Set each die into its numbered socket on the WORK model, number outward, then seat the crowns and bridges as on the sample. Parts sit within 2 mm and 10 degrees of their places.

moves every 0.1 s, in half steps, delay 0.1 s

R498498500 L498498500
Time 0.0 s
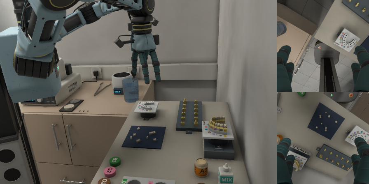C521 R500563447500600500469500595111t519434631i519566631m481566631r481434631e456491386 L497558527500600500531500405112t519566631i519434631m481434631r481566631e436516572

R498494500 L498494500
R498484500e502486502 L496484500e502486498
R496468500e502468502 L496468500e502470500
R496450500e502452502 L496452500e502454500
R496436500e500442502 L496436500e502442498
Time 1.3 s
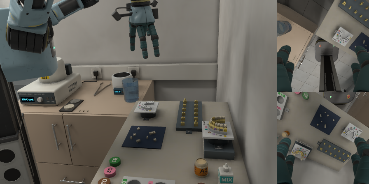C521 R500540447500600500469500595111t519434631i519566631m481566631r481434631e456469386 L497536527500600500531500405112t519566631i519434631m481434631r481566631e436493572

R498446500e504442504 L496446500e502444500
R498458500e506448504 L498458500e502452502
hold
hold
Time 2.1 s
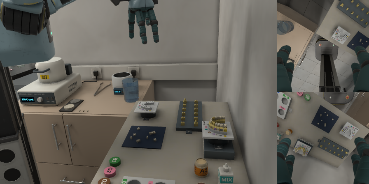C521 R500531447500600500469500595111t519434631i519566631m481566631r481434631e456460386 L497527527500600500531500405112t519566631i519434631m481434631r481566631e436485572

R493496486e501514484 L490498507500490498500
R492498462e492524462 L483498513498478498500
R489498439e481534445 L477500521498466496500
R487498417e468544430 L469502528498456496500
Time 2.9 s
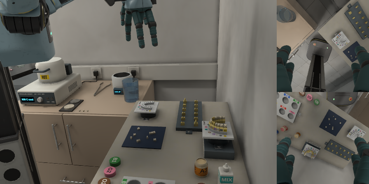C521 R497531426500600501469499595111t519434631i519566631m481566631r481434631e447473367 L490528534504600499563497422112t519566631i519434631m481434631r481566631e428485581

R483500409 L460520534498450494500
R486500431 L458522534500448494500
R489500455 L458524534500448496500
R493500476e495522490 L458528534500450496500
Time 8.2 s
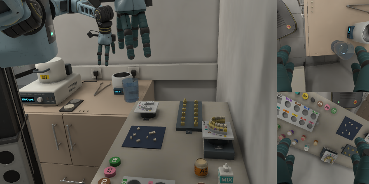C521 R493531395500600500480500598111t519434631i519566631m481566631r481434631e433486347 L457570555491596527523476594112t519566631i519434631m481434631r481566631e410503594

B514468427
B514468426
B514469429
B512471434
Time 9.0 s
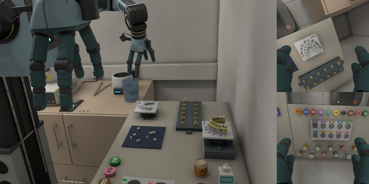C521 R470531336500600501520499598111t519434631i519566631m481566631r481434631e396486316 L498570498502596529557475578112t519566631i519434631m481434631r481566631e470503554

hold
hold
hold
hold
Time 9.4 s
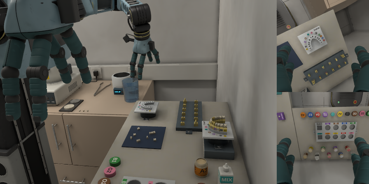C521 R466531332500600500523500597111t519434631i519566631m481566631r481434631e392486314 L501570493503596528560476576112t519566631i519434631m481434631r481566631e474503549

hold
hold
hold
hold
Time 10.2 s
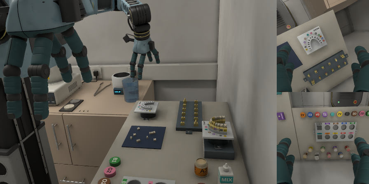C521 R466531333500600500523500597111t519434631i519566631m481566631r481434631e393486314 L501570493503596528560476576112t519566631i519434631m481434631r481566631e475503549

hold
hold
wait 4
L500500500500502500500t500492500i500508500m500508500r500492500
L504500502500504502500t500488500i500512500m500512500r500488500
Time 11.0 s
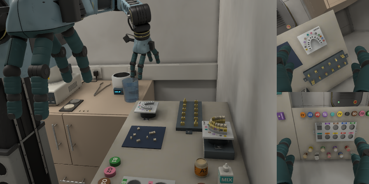C521 R466531333500600500523500597111t519434631i519566631m481566631r481434631e393486314 L501570493503596528560476576112t519566631i519434631m481434631r481566631e475503549

L510498503500510504500t500489500i500512500m500512500r500488500
L520498503498516506500t500489500i500511500m500511500r500489500
L530498504498524506500t500489500i500511500m500511500r500489500
L540498504498528508500t500489495i500511496m500511496r500489496
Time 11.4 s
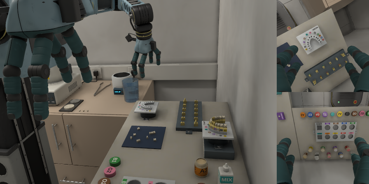C521 R466531333500600500523500597111t519434631i519566631m481566631r481434631e393486314 L504570493503596528567478571083t519549631i519450631m481450631r481550631e475503548

L546498503500530508500t500489488i500511491m500511491r500489491
L550498503501532510500t500484482i500515484m500515484r500485484
L552498503501532510500t500486485i500515484m500515484r500485484
L554498503501534510500t500490489i500512487m500512487r500488487
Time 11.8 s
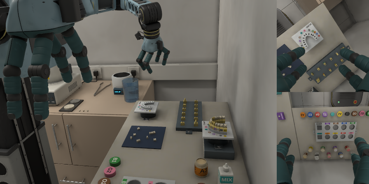C521 R466531333500600500523500597111t519434631i519566631m481566631r481434631e393486314 L511570494502596527579482559047t519530615i519467618m481467618r481533618e478502546

L554498503502534508500t500491494i500509491m500509491r500491491
L556498505502534508500t500491497i500508495m500508495r500492495
L556498503502534508500t500496499i500508497m500508497r500492497
L556500503502534508500t500498499i500501499m500501499r500499499
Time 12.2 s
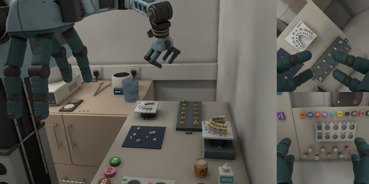C521 R466531333500600500523500597111t519434631i519566631m481566631r481434631e393486314 L519569494502596528588485545028t519521609i519476610m481476610r481524610e480502544

L556502503504534508500t500492496i500509494m500509494r500491494
L556508503504534508500t500497499i500504498m500504498r500496498e527492472
L556520503504532508500t500495497i500511494m500511494r500489494e530492466
L554534501504532508500t500503502i500499502m500499502r500501502e530500466
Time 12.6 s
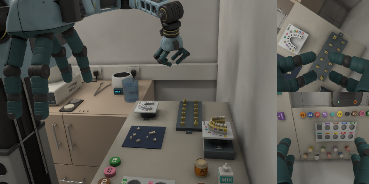C521 R466531333500600500523500597111t519434631i519566631m481566631r481434631e393486314 L530571494502596530596490526015t519516607i519484606m481484606r481516606e485501539

L554554501506534508500
L556570501506534508500
L556588501506534506500t500501501
L556600501506534506500i500499501m500499501r500501501
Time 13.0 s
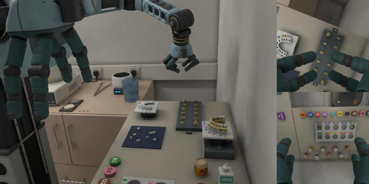C521 R466531333500600500523500597111t519434631i519566631m481566631r481434631e392486314 L539580494503595532600495508020t519518609i519482608m481482608r481518608e491503532

L554608501506534506500
L552612501506534504500
L546612501506532504500
L540610500506528502500
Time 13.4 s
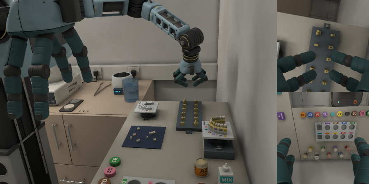C521 R466531333500600500523500597111t519434631i519566631m481566631r481434631e392486314 L547595494504594535600498492021t519519609i519482609m481482609r481518609e495509525

L530600500504522502500
L520588501502516500500
L510570501502510500500
L504554502
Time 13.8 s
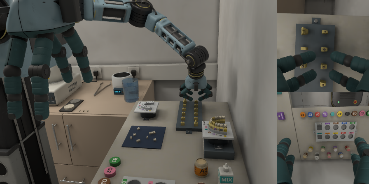C521 R466531332500600500523500597111t519434631i519566631m481566631r481434631e392486314 L552612494507593537598501480021t519519609i519482609m481482609r481518609e499519515

L500536500
L498522500
hold
hold
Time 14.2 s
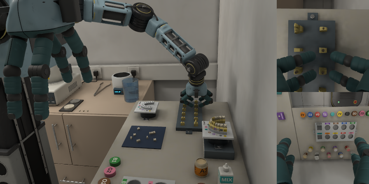C521 R466531333500600500523500597111t519434631i519566631m481566631r481434631e392486314 L553617494508593537598500479021t519519609i519482609m481482609r481518609e499522513

hold
hold
L498504502
L498510502498502498500
L498516502
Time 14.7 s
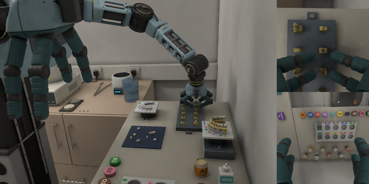C521 R466531333500600500523500597111t519434631i519566631m481566631r481434631e392486314 L553618494508593537598500479021t519519609i519482609m481482609r481518609e499523513

L498518502
L498518500
L498514500
hold
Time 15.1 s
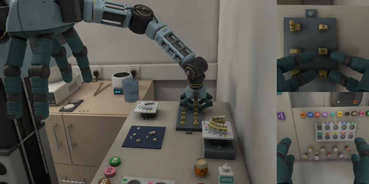C521 R466531333500600500523500597111t519434631i519566631m481566631r481434631e392486314 L553620494509593536598499478021t519519609i519482609m481482609r481518609e498524512

hold
hold
hold
Lt500495500i500505500m500504500r500495500
hold
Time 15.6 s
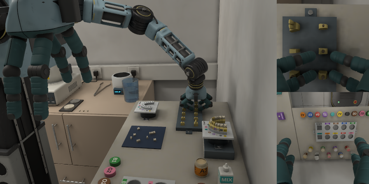C521 R466531332500600500523500597111t519434631i519566631m481566631r481434631e392486314 L553621494509593536598499478020t519518609i519482609m481482609r481518609e498525512

Lt500495500i500505500m500504500
Lt500495500i500505500m500504501r500496501
Lt500495500i500505500m500499501r500501501
Lt500495500i500505500
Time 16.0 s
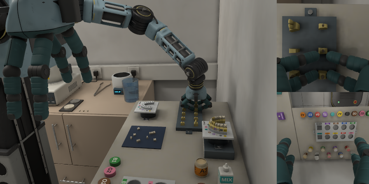C521 R466531332500600500523500597111t519434631i519566631m481566631r481434631e392486314 L553621494509593536598499478006t519511609i519489609m481486609r481514609e498524512

Lt500495500i500505500r500501500
Lt500495500i500505500
Lt500500499i500500499m500501500r500499500
Lt500500499i500502498m500503499r500497499
L498500502i500501498m500502499
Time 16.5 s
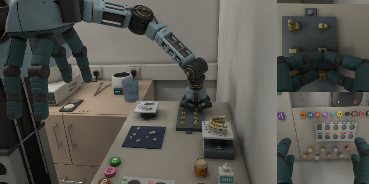C521 R466531332500600500523500597111t519434631i519566631m481566631r481434631e392486314 L553621494509593536598499478000t519507609i519492609m481485608r481514609e498525512

L498494502t500499499i500503498m500504498r500496498
L498484502
L498458502500496500500
L494434502500492500500i500500499m500501499r500499499e503458522
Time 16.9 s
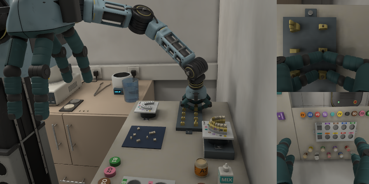C521 R467531333500600500523500597111t519434631i519566631m481566631r481434631e392486314 L553619494509593536598499478000t519507608i519494608m481486608r481513608e498523513

L484416501500480500500e501448526
L470412502500468500500
L452426501500456502500i500501500r500498499
L438448499500450502500
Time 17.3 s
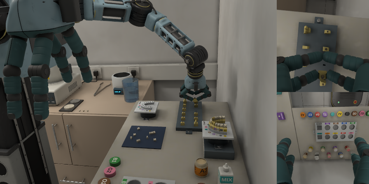C521 R466531332500600500523500597111t519434631i519566631m481566631r481434631e392486314 L549606494504593537600499492000t519507608i519493608m481486608r481514608e498515518

L428470498500446502500
L424484498500444502500
L422494498500444502500
L422498496500444502500
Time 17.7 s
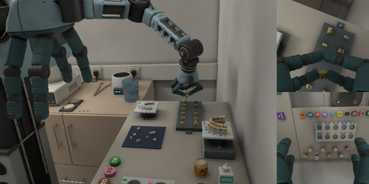C521 R466531333500600500523500597111t519434631i519566631m481566631r481434631e392486314 L538602494493593536598499521000t519507608i519493608m481486608r481514608e496513523

L420500496500444502500
L420500494500446502500
L422500494500446502500
L422500494500446500500
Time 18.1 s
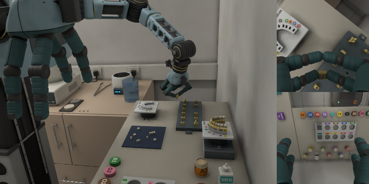C521 R466531333500600500523500597111t519434631i519566631m481566631r481434631e392486314 L527603493484593533589499545000t519507608i519493608m481486608r481514608e494514526

L424500494500446500500
L423500492500446502500
L423500492500446502500
L423498492500446502500e480496529
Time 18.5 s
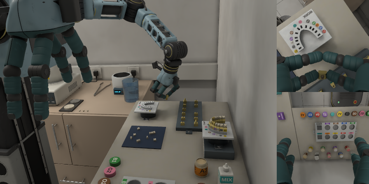C521 R466531333500600500523500597111t519434631i519566631m481566631r481434631e393486314 L515603492475593527572499569000t519507608i519493608m481486608r481514608e491514532

L425498490500444502500
L427500490500446500500
L433504490498446500500
L443512491498450500500
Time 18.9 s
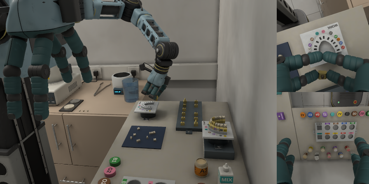C521 R466531333500600500523500597111t519434631i519566631m481566631r481434631e393486314 L502603489468593517546499589000t519507608i519493608m481486608r481514608e486514538

L460522494498460502500
L474530497500474502500
L486530499500486502500
L494524498
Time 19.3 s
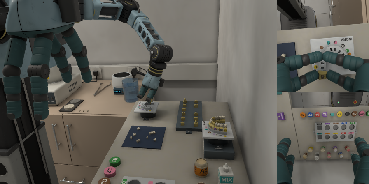C521 R466531333500600500523500597111t519434631i519566631m481566631r481434631e393486314 L497607489465593511529499596000t519507608i519493608m481486608r481514608e485516539

L498514500
hold
hold
hold
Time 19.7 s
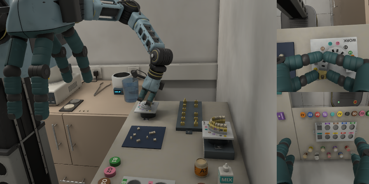C521 R466531333500600500523500597111t519434631i519566631m481566631r481434631e393486314 L497609488464593511528500596000t519507608i519493608m481486608r481514608e485516539

L498500502498498498500
L500502500
L500506500
L500508500
L498510502
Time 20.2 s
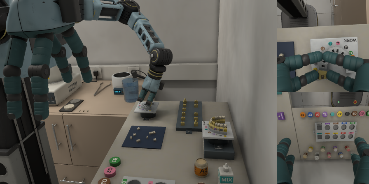C521 R466531333500600500523500597111t519434631i519566631m481566631r481434631e393486314 L497609488465593510527500596000t519507608i519493608m481486608r481514608e485517539

L498510502
L498510502
L498510500
hold
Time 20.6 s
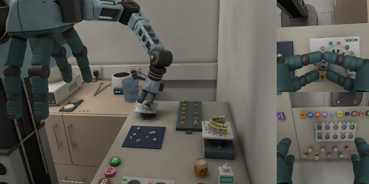C521 R466531333500600500523500597111t519434631i519566631m481566631r481434631e393486314 L497611488465593510527500596000t519507608i519493608m481486608r481514608e485517539

hold
hold
hold
hold
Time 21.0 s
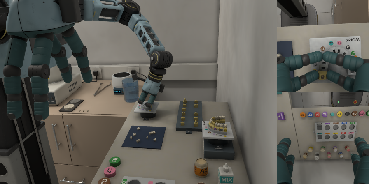C521 R466531333500600500523500597111t519434631i519566631m481566631r481434631e393486314 L497611488465593510527500596000t519507608i519493608m481486608r481514608e485518539

Lt500503501i500498500m500501500r500500499
Lt500508501i500493501m500498501r500503500
Lt500511501i500489501m500496501r500505501
Lm500496501
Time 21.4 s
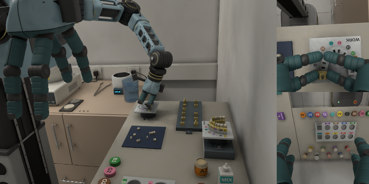C521 R466531333500600500523500597111t519434631i519566631m481566631r481434631e393486314 L497611488465593510527500596006t519512609i519489609m481485609r481515608e485518539

hold
hold
hold
hold
L498494502
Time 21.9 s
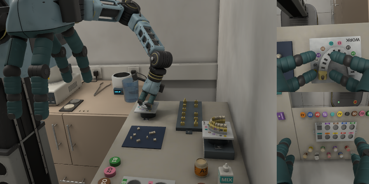C521 R466531333500600500523500597111t519434631i519566631m481566631r481434631e393486314 L497612488465593510527500596020t519518609i519482609m481482609r481518609e485518538

L498486502
L500470502500502500500
L500458502500508500500
L504454502500518500500
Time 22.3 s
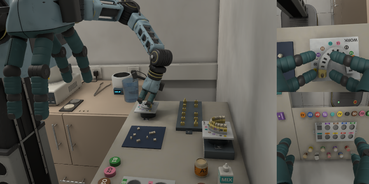C521 R466531333500600500523500597111t519434631i519566631m481566631r481434631e393486314 L497609488465593510528500596020t519518609i519482609m481482609r481518609e485517539

L510460501500530500500
L520472497500540500500
L530484492500546500500
L537492490500550500500
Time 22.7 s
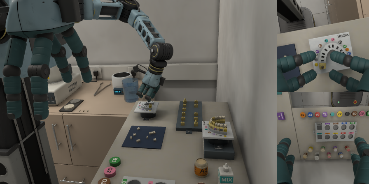C521 R466531333500600500523500597111t519434631i519566631m481566631r481434631e393486314 L499603488467593515543500590020t519518609i519482609m481482609r481518609e485515539

L541496490500550500500e532494462
L543498488500550500500
L543500488502552500500
L543500488502552500500
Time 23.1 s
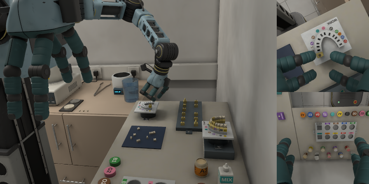C521 R466531333500600500523500597111t519434631i519566631m481566631r481434631e393486314 L506603487472593523566501576020t519518609i519482609m481482609r481518609e489514534

L545498487502552498500
L547498485500550498500
L547498485500550498500
L547500485500550500500
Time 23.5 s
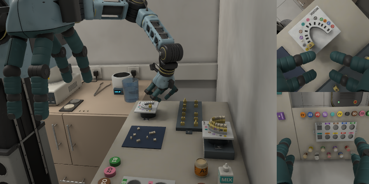C521 R466531332500600500523500597111t519434631i519566631m481566631r481434631e393486314 L515603484481593531586500552020t519518609i519482609m481482609r481518609e494514527

L547500483500550500500
L547500483500552500500
L547498483500552498500
L547500483500552498500
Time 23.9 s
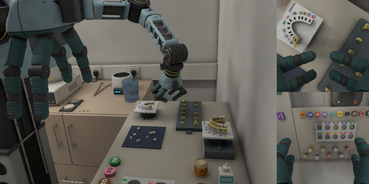C521 R466531332500600500523500597111t519434631i519566631m481566631r481434631e393486314 L523603482490593536597500526020t519518609i519482609m481482609r481518609e497514521

L547504483500550498500
L547516481500550498500
L547532481500550498500
L543554484500548498500e514520455
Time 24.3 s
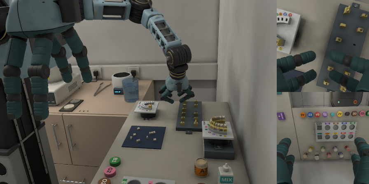C521 R466531332500600500523500597111t519434631i519566631m481566631r481434631e393486314 L531605479500593537600500499020t519518609i519482609m481482609r481518609e499515517

L535570486500542498500
L524578491500530498500
L512574493500518498500
L504558498
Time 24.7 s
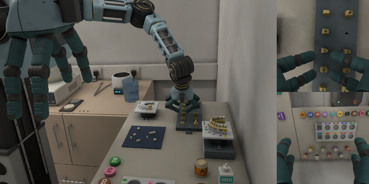C521 R466531332500600500523500597111t519434631i519566631m481566631r481434631e393486314 L535615477507593537598500481020t519518609i519482609m481482609r481518609e500518511

L500538500
L500520502
hold
hold
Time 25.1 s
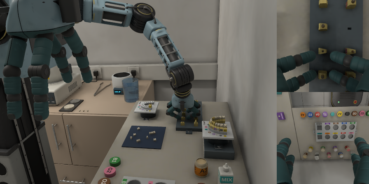C521 R466531332500600500523500597111t519434631i519566631m481566631r481434631e392486314 L536621477508593537598500479020t519518609i519482609m481482609r481518609e500522508

hold
hold
Lt500495500i500505500m500505500r500495500
hold
Lt500495500i500505500r500495500
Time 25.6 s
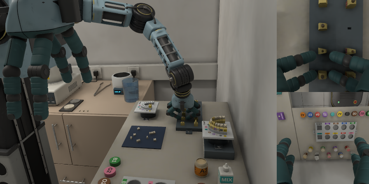C521 R466531332500600500523500597111t519434631i519566631m481566631r481434631e393486314 L536621476509593536598499478014t519515609i519485609m481485609r481515609e500523508

Lt500495500i500505500r500495501
Lt500495500i500505500m500499501r500501501
Lt500495500i500505500m500499500r500501500
L496502502t500495500i500505500
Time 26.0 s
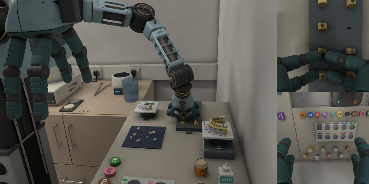C521 R466531332500600500523500597111t519434631i519566631m481566631r481434631e393486314 L536621476509593536598499478004t519510609i519489609m481485609r481514609e500523508

Lt500495500i500505500
Lt500500499i500501499m500501500r500498500
Lt500499498i500502497m500504498r500496498
Lt500500498i500501497m500502499r500497499
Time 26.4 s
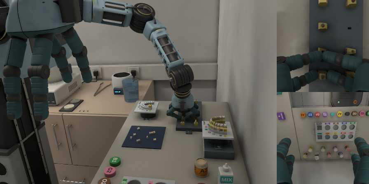C521 R466531332500600500523500597111t519434631i519566631m481566631r481434631e393486314 L536621476509593536598499479000t519507609i519493609m481485608r481514608e500523508

L498492502i500502498m500503499r500497499
L498482502i500501499m500502499r500498499
L498458502500498500500m500502499
L494434502500492500500r500498499
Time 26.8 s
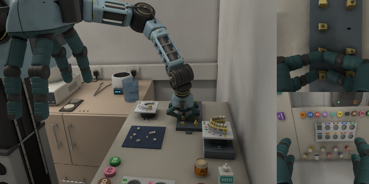C521 R466531332500600500523500597111t519434631i519566631m481566631r481434631e393486314 L536620476509593536598499479000t519507608i519493608m481486608r481513609e500522509

L486416507500480500500
L475412511500466500500
L461428518500456500500
L449448523500450502500
